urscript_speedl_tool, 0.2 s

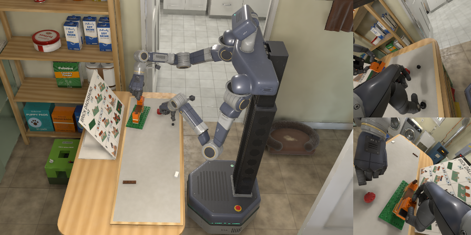R -158 1280 1559, 0 100 0, -18 0 -98, 8, tips 17 31 106, 18 62 107, 6 45 62, -10 42 56, -22 41 51. L 14 1356 1491, -1 100 0, 50 0 -87, 23, tips 17 -20 106, 16 -73 108, 6 -43 74, -10 -40 66, -21 -39 60. Base. Camera 2253, 3 67 74, 100 -4 0

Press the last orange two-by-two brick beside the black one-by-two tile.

speedl(in_tool([-0.002, 0.000, 0.011, 0.00, 0.00, 0.00]), a=5) # right
rq_move(255) # right
set_thumb([0.000, 0.000, 0.000]) # right
set_index([0.000, 0.000, 0.000]) # right
set_middle([0.000, 0.000, 0.000]) # right
set_ring([0.000, 0.000, 0.000]) # right
set_little([0.000, 0.000, 0.000]) # right
speedl(in_tool([0.000, 0.000, 0.000, 0.00, 0.00, 0.00]), a=5) # left
rq_move(193) # left
set_thumb([0.000, 0.000, 0.000]) # left
set_index([0.000, 0.000, 0.000]) # left
set_middle([0.000, 0.000, 0.000]) # left
set_ring([0.000, 0.000, 0.000]) # left
set_little([0.000, 0.000, 0.000]) # left
set_base([0.000, 0.000, 0.00])
